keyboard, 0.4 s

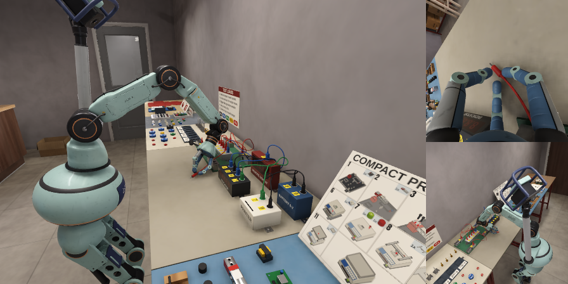R -85 474 953, -44 72 -54, 46 69 55, 21, tips 0 -18 146, 16 9 146, -16 9 146. Base. Camera 499, 0 33 94, 100 1 0

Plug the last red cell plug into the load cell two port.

> a1 f11 s1 x1 thumb 0 -5 2 index 5 2 3 middle -6 3 3
